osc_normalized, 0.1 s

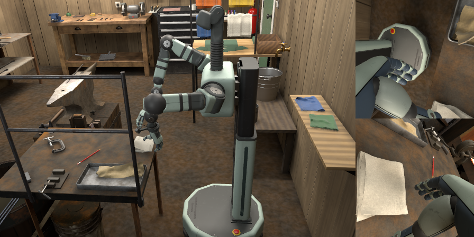R 463 -82 822, 0 1 -100, 71 70 1, 81, tips 12 -10 103, 18 89 104, 4 90 105, -11 90 102. L 397 149 830, 53 -41 -74, 73 -21 65, 70, tips 13 2 104, 18 -80 105, 3 -81 105, -11 -81 102. Base. Camera 62 1497 1724, 12 -87 -47, -99 -11 -4

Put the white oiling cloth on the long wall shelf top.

[-0.010, -0.028, 0.004, 0.000, 0.002, -0.190, -1.00, 0.000, 0.000, 0.000, 0.000, 0.000, 0.000, 0.000, 0.000, 0.000, 0.000, 0.000, 0.000, 0.000, 0.000, 0.000, 0.000, 0.000, 0.000, -0.74, 0.000, 0.000, 0.000, 0.000, 0.000, 0.000, 0.000, 0.000, 0.000, 0.000, 0.000, 0.000, 0.000, 0.000, 0.000]
